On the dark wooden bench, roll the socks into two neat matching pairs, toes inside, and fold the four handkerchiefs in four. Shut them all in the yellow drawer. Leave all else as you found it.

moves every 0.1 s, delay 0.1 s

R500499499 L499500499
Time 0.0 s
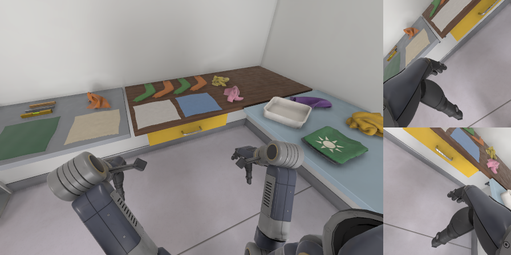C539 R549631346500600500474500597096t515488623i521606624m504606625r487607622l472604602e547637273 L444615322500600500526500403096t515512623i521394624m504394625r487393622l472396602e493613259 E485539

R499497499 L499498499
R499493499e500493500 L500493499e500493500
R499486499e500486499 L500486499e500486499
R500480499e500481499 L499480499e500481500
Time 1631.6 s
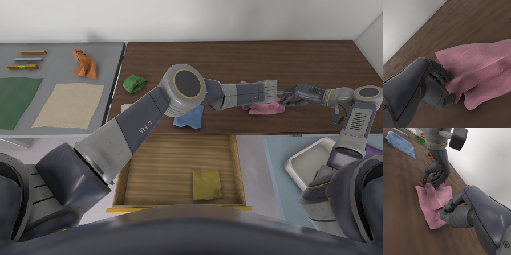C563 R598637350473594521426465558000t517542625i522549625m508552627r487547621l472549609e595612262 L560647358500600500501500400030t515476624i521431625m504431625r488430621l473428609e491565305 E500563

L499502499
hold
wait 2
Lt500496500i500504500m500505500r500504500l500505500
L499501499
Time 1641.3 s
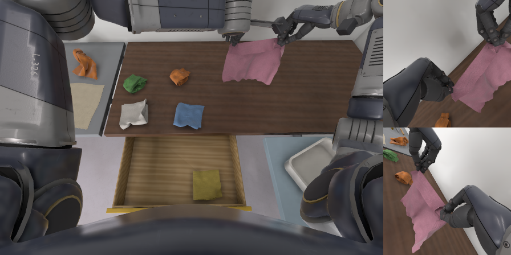C563 R575584377479596521434470569000t517542625i522549625m508552627r487547621l472549609e602588289 L535584376509595529473530409000t514460624i521449626m504454625r488453622l473451609e448526315 E500563

L498499499
hold
L499499499
hold
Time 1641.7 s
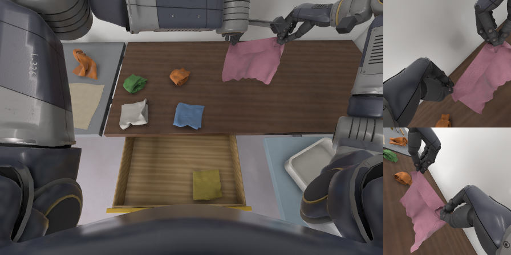C563 R575583377479596521434470569000t517542625i522549625m508552627r487547621l472549609e602588289 L535584376510595529473530409000t514460624i521449626m504454625r488453622l473451609e448526315 E500563

hold
hold
hold
hold
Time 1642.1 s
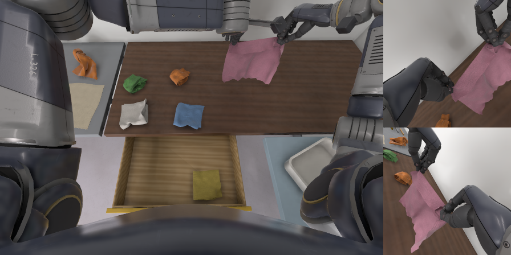C563 R575583377479596521434470569000t517542625i522549625m508552627r487547621l472549609e602588289 L535584376510595529473530409000t514460624i521449626m504454625r488453622l473451609e448526315 E500563

hold
hold
hold
hold
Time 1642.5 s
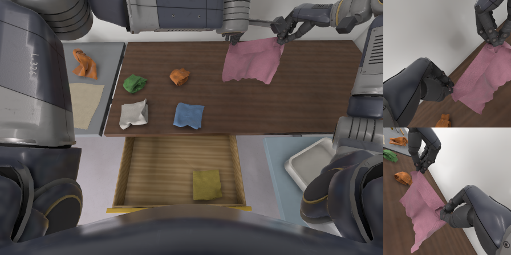C563 R575583377479596521434470569000t517542625i522549625m508552627r487547621l472549609e602588289 L535584376510595529473530409000t514460624i521449626m504454625r488453622l473451609e448526316 E500563

hold
R499500505500501499500 L499500505500500501500
R499501511501501498500 L499501511e507504501
R499501513502500497500 L499502513501499501500
R498501512502500497500e499493506 L499501513
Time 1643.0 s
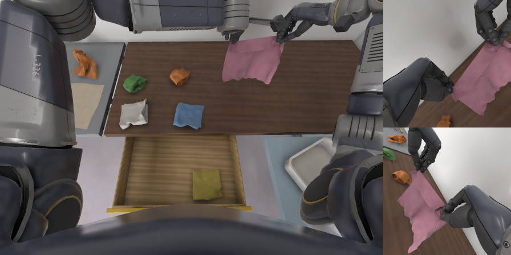C563 R575584381481596522434471569000t517542625i522549625m508552627r487547621l472549609e601586291 L535584380508595529473530409000t514460624i521449626m504454625r488453622l473451609e450527316 E500563

R498501512502501498500 L499501512501500501500
R499502511502501498500 L498501512501500501500
R498502511502501497500 L498502512501500501500
R498502511502501497500 L499503511501500501500
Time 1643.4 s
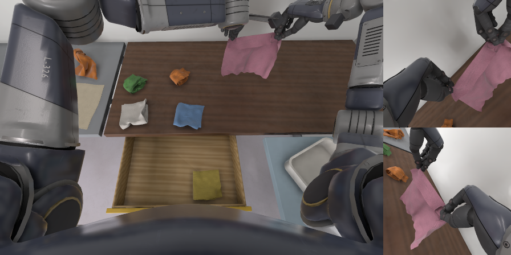C563 R575585386485596525433472569000t517542625i522549625m508552627r487547621l472549609e600584293 L535585386506595530473530409000t514459624i521449626m504454625r488453622l473451609e452529317 E500563

R499503511502500497500 L500503511501500501500
R499503510502500497500 L499503511501499501500
R498503510503501497500 L499504509501499501500
R498504509503501496500 L499504508502500502500
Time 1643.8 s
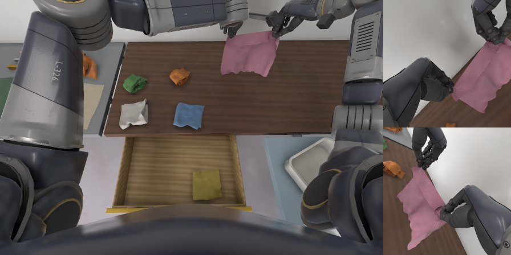C563 R575587392489596528433473569000t517542625i522549625m508552627r487547621l472549609e599583295 L535587391504595531473531409000t514459624i521449626m504454625r488453622l473451609e455533317 E500563

R498506507502501496500 L499505508502500502500
R498506506503501496500 L499506507
R498507505503501496500 L499506505501500502500e509505500
R498506503503501496500 L499507503502499502500e509505500
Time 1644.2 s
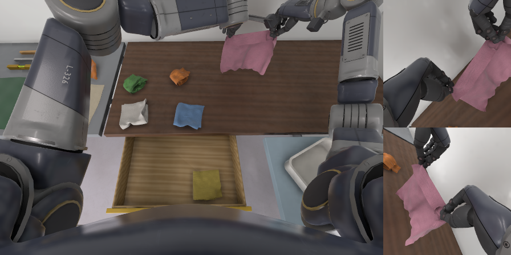C563 R575590395495595531432474569000t517542625i522549625m508552627r487547621l472549609e598584296 L535590395502595532472532409000t514459624i521449626m504454625r488453622l473451609e458535317 E500563

R499507500502501496500 L499507501501499501500e506505500
R499509497 L499509497500500501500
R499511493500500499500 L499511492499500501500
R499512488499500499500 L499513487498500500500
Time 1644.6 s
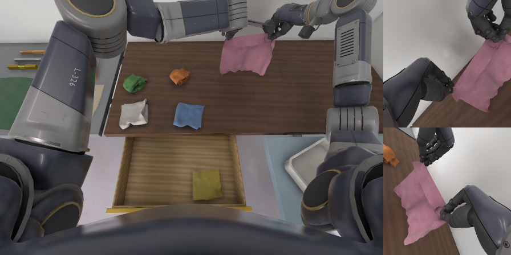C563 R575594396500594533432475569000t517542625i522549625m508552627r487547621l472549609e597587294 L535594395499594533471532410000t514459624i521449626m504454625r488453622l473451609e459536318 E500563

R499513483497500500500 L499513484498500500500
R499514481497500500500 L499514481498500500500
R499514481498500500500e504511486 L498514481498500500500
R499513481498500500500 L498513481498500500500
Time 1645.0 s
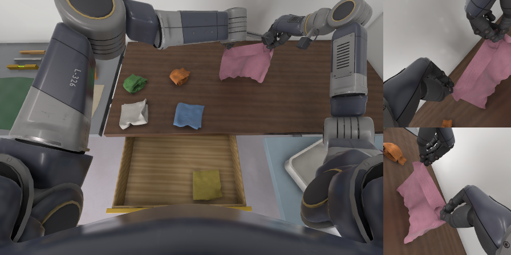C563 R575600389500595530432478570000t517542625i522549625m508552627r487547621l472549609e599593288 L535600388499595530471529409000t514459624i521449626m504454625r488453622l473451609e457537318 E500563

R499512481 L499513481498500500500e500500500
R499512481499500500500 L499513481e501500500
R499512480498500500500 L499512480499500500500e500500500
R499512480 L499512480498500500500
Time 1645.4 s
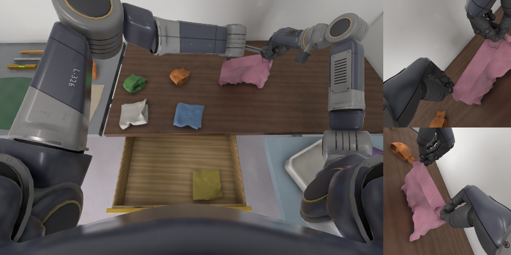C563 R575606381500596528432479570000t517542625i522549625m508552627r487547621l472549609e599599281 L535606381499596528472527408000t514459624i521449626m504454625r488453622l473451609e457537318 E500563

R499512480499500500500 L499512480
R499512480499500500500 L499512479499500500500
R499512479498500500500 L499512479499500500500
R499512479 L499512480498500500500
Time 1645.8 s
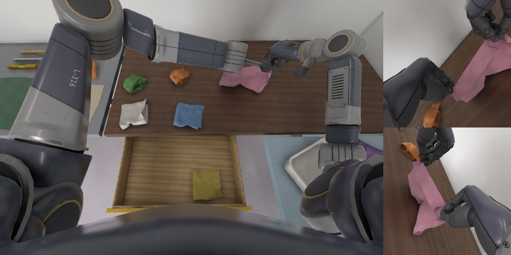C563 R575612372500596526432481571000t517542625i522549625m508552627r487547621l472549609e598605274 L535612372499597526472525407000t514459624i521449626m504454625r488453622l473451609e456538319 E500563

R499512480498500500500 L499512480498500500500e503502500
R499512481498500500500 L499512481498500500500
R500512482497500499500 L499512481498500500500
R500512482497499499500 L499513482497500500500
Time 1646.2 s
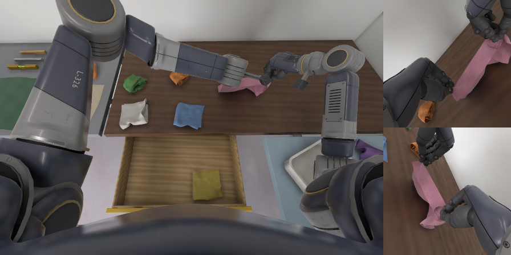C563 R575618364500597524432483571000t517542625i522549625m508552627r487547621l472549609e595610268 L535617364499597523472522407000t514459624i521449626m504454625r488453622l473451609e457539319 E500563

R499512483498499500500 L500513482497500500500
R499512483498500500500 L500512483498500500500e504504500
R499512483497500500500 L499511483498500500500e504503500
R499511484497500500500 L499511484498500500500e504504500
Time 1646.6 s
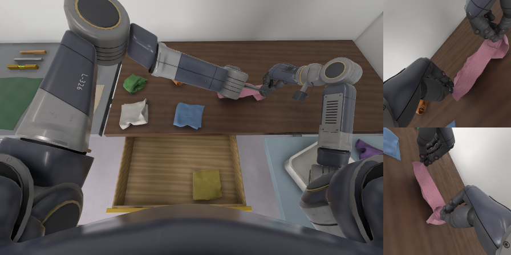C563 R576623356500598520431486571000t517542625i522549625m508552627r487547621l472549609e592614262 L536623356499598520472519406000t514459624i521449626m504454625r488453622l473451609e458541319 E500563

R499510485497500500500 L499511485498500500500
R499509485 L499510485498500500500
R500508485498500500500 L499508485498500500500
R499508486498500500500 L499508486498500500500
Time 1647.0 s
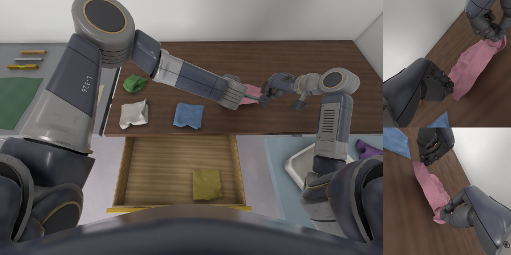C563 R576628350500599517431488572000t517542625i522549625m508552627r487547621l472549609e589617257 L535628350499599516472515405000t514459624i521449626m504454625r488453622l473451609e459544319 E500563

R499507487498500500500 L499507486498500500500
R499507487 L499506486
R499506487499500499500e496503491 L499506488499500500500
R499505488499500499500 L499506488
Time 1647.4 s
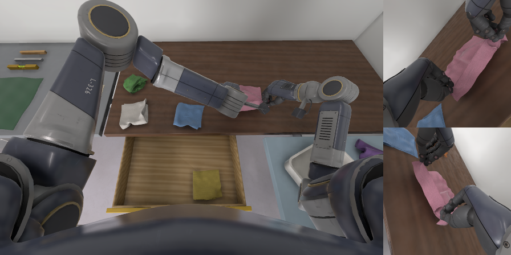C563 R575632344500599514431490572000t517542625i522549625m508552627r487547621l472549609e586619253 L536631344499599514472513405000t514459624i522449626m504454625r488453622l473451609e460546319 E500563

R499504489498500500500 L499505488499500500500e504500499
R499504489 L499504489498500500500
R499504489499500500500 L499504490
R499504490 L499504490
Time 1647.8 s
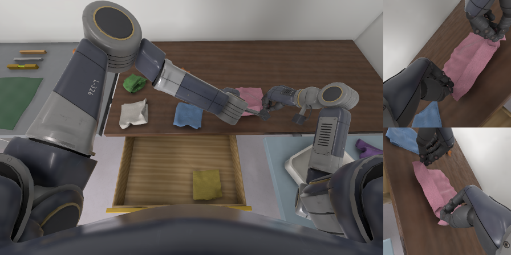C563 R576634340500599512432491572000t517542625i522549625m508552627r487547621l472549609e584621250 L536633339499599512472511405000t514459624i522449626m504454625r488453622l473451609e461546319 E500563

R499503491499500500500 L499503491
R500503491 L499503491499500500500
R500503491499500500500 L500503491
R499503492 L500503491499500500500
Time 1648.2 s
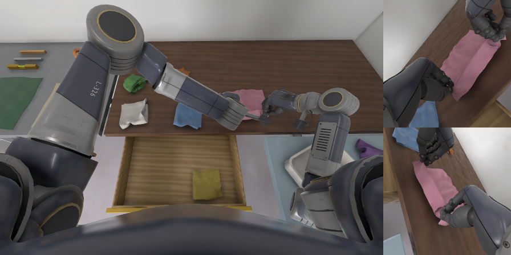C563 R576635336500599511432492573000t517542625i522549625m508552627r487547621l472549609e581623248 L535635336499599511472510405000t514459624i522449626m504454625r488453622l473451609e462548319 E500563

R499502492 L499502492
R499502492499500500500 L499502493
L499501495
R499500498
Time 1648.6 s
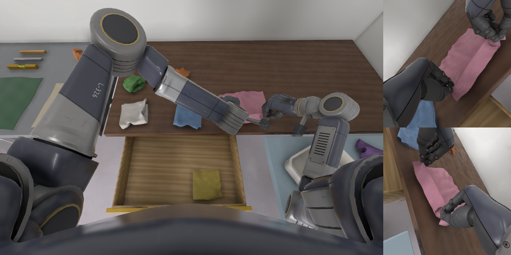C563 R576637333500600510432493573000t517542625i522549625m508552627r487547621l472549609e578623246 L536637333499599510472509405000t514459624i522449626m504454625r488453622l473451609e463549319 E500563

hold
hold
hold
hold
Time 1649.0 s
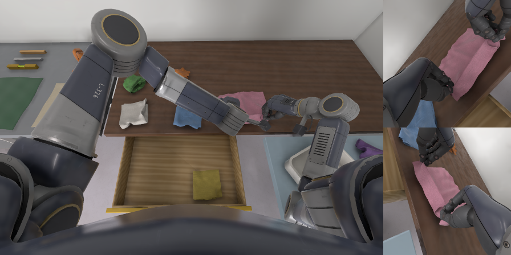C563 R576637333500600510432493573000t517542625i522549625m508552627r487547621l472549609e578623246 L536637333499599510472509405000t514459624i522449626m504454625r488453622l473451609e463549319 E500563

R499499497 L499500497499500499500
R500500495 L499501495
R499501494499500500500 L499502494499501500500
R499502494 L499502494499501500500e501500500
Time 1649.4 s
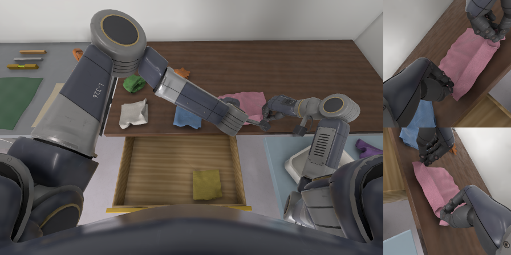C563 R576637332500600510432493573000t517542625i522549625m508552627r487547621l472549609e577624246 L536637331500600509472509404000t514459624i522449626m504454625r488453622l473451609e462549319 E500563

R499503493498500500500 L499503493498500500500e501500500
R499504493 L499504493498500500500e501501500
R499505493498499500500 L499505493498500499500e500503500
R499506494498499499500 L499506494498500499500
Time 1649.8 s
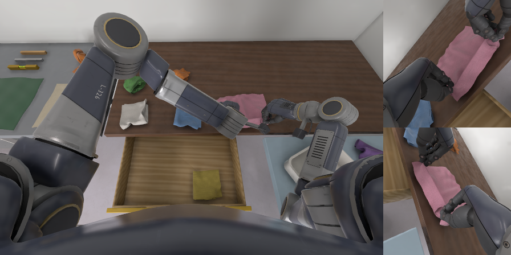C563 R576640329500600507432495573000t517542625i522549625m508552627r487547621l472549609e575625245 L536640329500600506471506404000t514459624i522449626m504454625r488453622l473451609e463550319 E500563

R500507495497500499500 L499507495497500500500
R499507495496500500500 L499507496497500500500
R499507496497500500500 L499507497497500500500
R499507498497500500500 L499507498497500500500
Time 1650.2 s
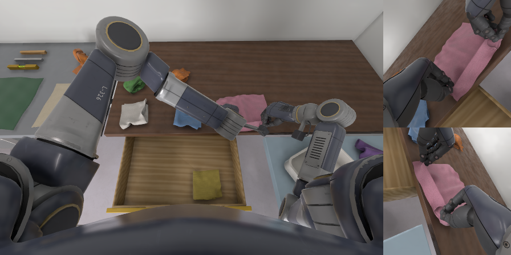C563 R576643327500600502431499572000t517542625i522549625m508552627r487547621l472549609e574625244 L536643327500600502471502404000t514459624i522449626m504454625r488453622l473451609e463552319 E500563

R499506500 L499506499
R500505501 L499505500
R500504501 L499504501
R499503501 L500503502
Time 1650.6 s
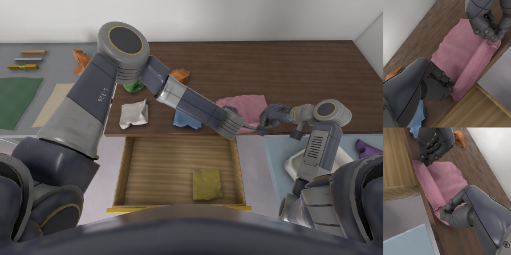C563 R576645327500600500431500572000t517542625i522549625m508552627r487547621l472549609e574625245 L536646327500600500471500404000t514459624i522449626m504454625r488453622l473451609e462554319 E500563

hold
hold
hold
Rt503535480i497483491m497488493r500503501l500502500 Lt506465481i497520490m501507495r499497500l499498501
Rt500513493i499499498m496501497r500509501l498512502 Lt503487494i499503498m500492500r500492500l497488502
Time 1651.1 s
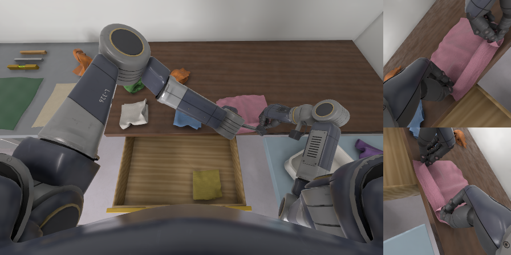C563 R576646328500600500431500572000t517542625i522549625m508552627r487548622l472549609e574625245 L536646327500600500471500404000t514459624i522449626m504453625r487453622l473450609e463555319 E500563

Rt498486500i500518501m497517499r499524501l499523501 Lt501515500i499482500m500479501r499476501l498476501
Rt499476500i500524500m498521499r499529501l501524500 Lt500526501i500478500m500470502r499475501l500478500
Rt500472501i500518500m499519500r500518499l501514499 Lt500528501i499481499m500478499r501485500
Rt500485501i499512500m499510500r501507499l502508499 Lt500514500i500488499m500490499r501491499l502492499
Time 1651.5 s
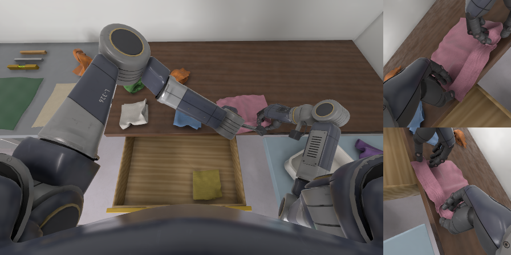C563 R576646328500600500431500573034t515522624i522571625m505573625r487576623l472574610e574625245 L536646327500600500471500404038t515479625i522428626m504425626r487428622l471426610e462555319 E500563

Rt500495500i499506500r501501499l501504499 Li499495500l501495499
Li500498500
Lt500499500
Rl500501500
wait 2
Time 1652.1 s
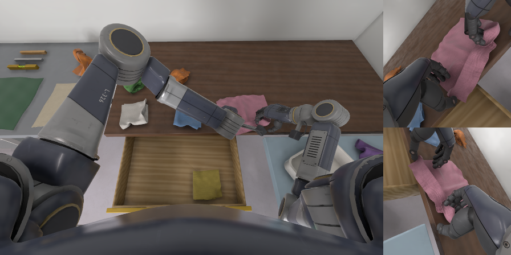C563 R576646328500600500431500572044t515517624i521576625m504576625r488577622l473579609e574625245 L536646327500600500471500404044t515483624i521423625m504423625r488423622l472421609e462555319 E500563

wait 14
Ri500516500
Ri500511501
Ri500508500
Ri500504500
Ri500504500
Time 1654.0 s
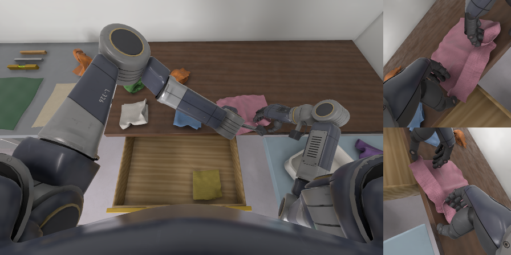C563 R576646328500600500431500572050t515517624i521589626m504576625r488577622l473579609e574625245 L536646327500600500471500404044t515483624i521423625m504423625r488423622l472421609e462555319 E500563

Ri500504500
Ri500503500
Ri500503500
Ri500503500
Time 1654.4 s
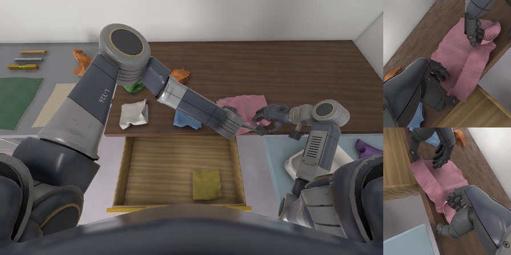C563 R576646328500600500431500572053t515517624i521594626m504576625r488577622l473579609e574625245 L536646327500600500471500404044t515483624i521423625m504423625r488423622l472421609e462555319 E500563

Ri500503500
Ri500503500
Ri500503500
Ri500504499
R499499500i500505499 L499499499
R498495500i500505499 L499496499
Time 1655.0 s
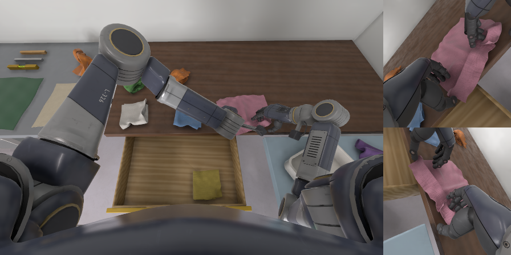C563 R576646328500600500431500572057t515517624i521602625m504576625r488577622l473579609e574625245 L536646327500600500471500404044t515483624i521423625m504423625r488423622l472421609e462555319 E500563

R497491501i500504499 L499492499e498493501
R497489501e504498502 L499489500e498491500
R497489501e511498503 L499488500e497491500
R496488502 L499488500e495492501
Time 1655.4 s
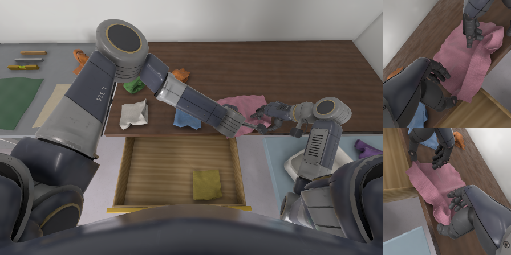C563 R575643329500600500431500573058t515517624i521605624m504576625r488577622l473579609e577625246 L536643328500600500471500404044t515483624i521423625m504423625r488423622l472421609e462552319 E500563

R496486503 L499487500e497492500
R497486503 L499486501e497490500
R498486503 L499486501
R499487503501500500500 L498486502501502499500
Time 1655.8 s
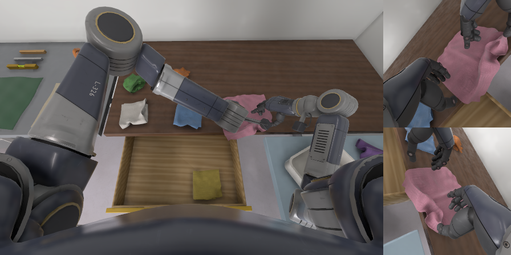C563 R574635330500600500431500572058t515517624i521605624m504576625r488577622l473579609e582622248 L536636328500600500471500404044t515483624i521423625m504423625r488423622l472421609e460547320 E500563

R501488503501500501500 L495487502501505499500
R502488503502499502500 L493486502501506499500
R504488504 L491486503502505499500
R506488504501499501500 L487486504502505499500e483486500
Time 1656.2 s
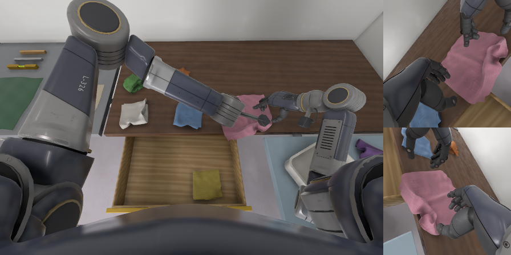C563 R575631332498600502430497572058t515517624i521605624m504576625r488577622l473579609e586620251 L533630330502600502464502407044t515483624i521423625m504423625r488423622l472421609e454543320 E500563

R509488504501499501500 L484486505502506499500
R510489503502499501500 L481487506502506499500
R511490503502499501500 L479489506501506499500
R512491503501499501500 L478490505501505499500
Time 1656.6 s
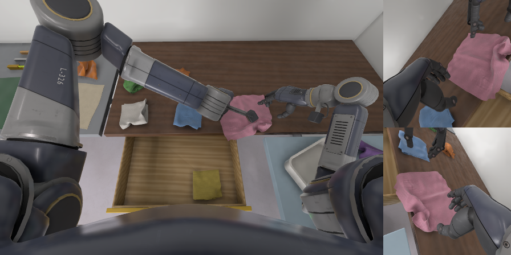C563 R580627334497600504429495571058t515517624i521605624m504576625r488577622l473579609e590617253 L525625333503600504456505410044t515483624i521423625m504423625r488423622l472421609e444538320 E500563

R513493503501499502500 L477491506502505499500e474487495
R514494503 L477493506502505500500
R514495502501499501500 L478494506501504500500
R513496502 L479496505501503499500
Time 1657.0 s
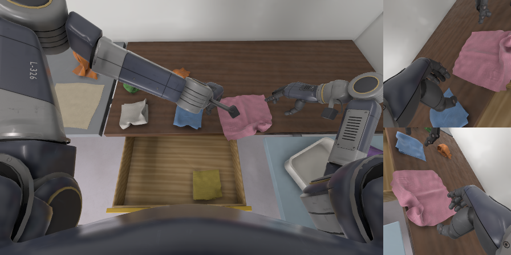C563 R586624336494600505429492570058t515517624i521605624m504576625r488577622l473579609e594614254 L516622336504600506450508414044t515483624i521423625m504423625r488423622l472421609e433533317 E500563

R511497502501500500500 L481497504501503499500
R510498501502500500500 L483498504501503500500
R510499500 L484498504501503500500e486493494
R510499500 L485499503
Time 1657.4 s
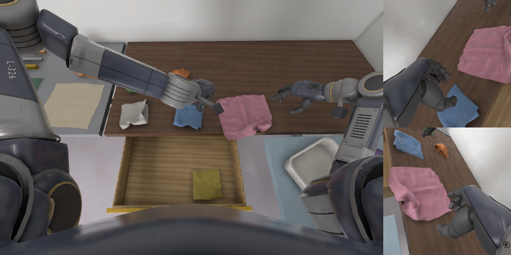C563 R591623337494600507428491569058t515517624i521605624m504576625r488577622l473579609e596613255 L509621338505600508446509417044t515483624i521423625m504423625r488423622l472421609e424531314 E500563

R508499500500499501500 L487499502500502500500
R504499500 L492499501
R500499500500500500500
R499499499
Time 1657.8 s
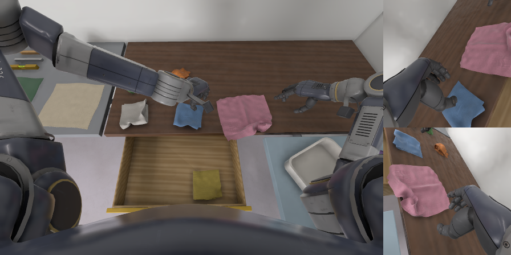C563 R593624337493599507428490569058t515517624i521605624m504576625r488577622l473579609e597612255 L505621339506600507444509418044t515483624i521423625m504423625r488423622l472421609e421530313 E500563

L500500499
Rt500501500i500496501m500499500r500499500l500499500
R498499500501500500500i500488501 L502501500
R496499500i500486501 L505502502
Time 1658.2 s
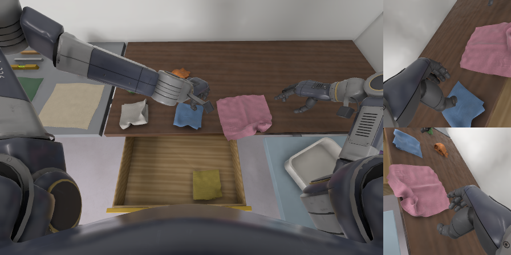C563 R593623337493599507428490569054t515518624i521599626m504576625r488576622l473578609e597612255 L506621339506600507444509417044t515483624i521423625m504423625r488423622l472421609e421530313 E500563

R495500500501501501500i500489500 L507502503
R495500501501501501500i500490500 L507502503
R494500501502501501500i500489500 L507503503
R493500500502501501500i500489500 L508503503500500500500
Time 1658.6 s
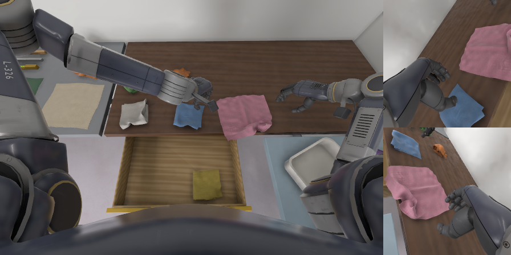C563 R591624338491599509429487569046t515518624i521584626m504575625r488576622l473578609e595613255 L510623341505600507444509418044t515483624i521423625m504423625r488423622l472421609e425532315 E500563

R493501500501501502500t500503500i500501500m500499500 L510504504e513502504
R492502501502500502500t501515497i500497499m500496499 L511505505499500500500
R490502501502501502500t500502500m500499500 L512505506
R489502501502501502500t500495501i500494500m500501500e494504496 L513506506500500501500
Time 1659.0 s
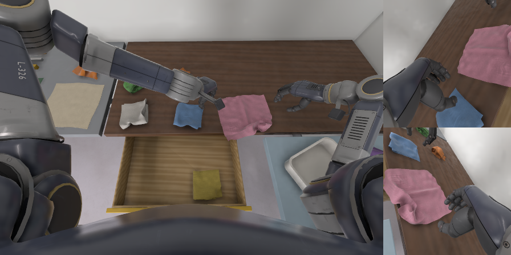C563 R588625339489599512430484570034t516527623i521578625m504573625r488576622l473578609e593615254 L515625343505600506444508417044t515483624i521423625m504423625r488423622l472421609e430534317 E500563

R487503501502501502500e493504496 L514507506500500501500
R487504501503501502500e490506496 L515507507
R486505501503501502500m500501500 L516508508499500500500
R485506501503501503500 L516509509499500501500
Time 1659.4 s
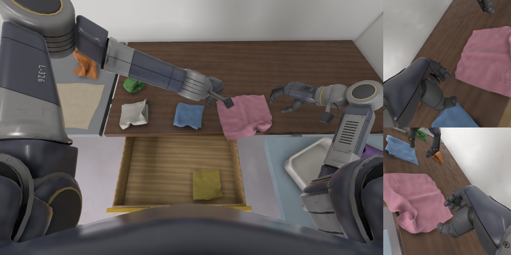C563 R582627340486598516432479570041t515518625i521575626m504575625r488576622l473578609e589618252 L522629347504600505444506417044t515483624i521423625m504423625r488423622l472421609e438537319 E500563

R483506502503501503500 L516510509
R481506501503501502500 L517510509499500500500
R478507501503500502500 L518510510499500500500e522510502
R476508501503500503500 L519510511499500501500
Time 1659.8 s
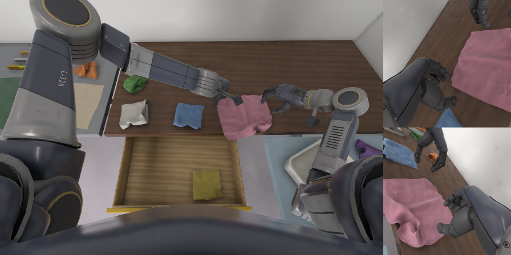C563 R574630341482596520434473570042t515518625i521575626m504575625r488576622l473578609e581622250 L529633352503600503444504417044t515483624i521423625m504423625r488423622l472421609e446542320 E500563

R477509501502500503500 L518510510499500501500
R479509500502500502500 L515510509499500501500
R482509500503500502500 L512510507
R487510500 L509510505500500500500
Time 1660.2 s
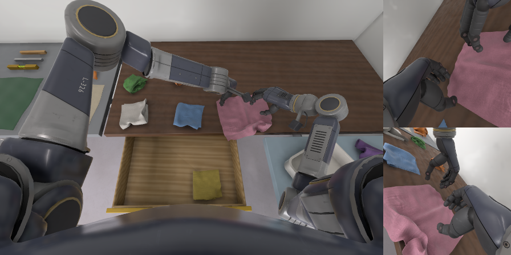C563 R565634342478595524435468569042t515518625i521575626m504575625r488576622l473578609e573625248 L537638356501600501444501417044t515483624i521423625m504423625r488423622l472421609e454547320 E500563

R492510499502500501500 L504509503499500500500
R496510499501500501500 L502509501
R499510499 L500509499
R499509499 L499508499
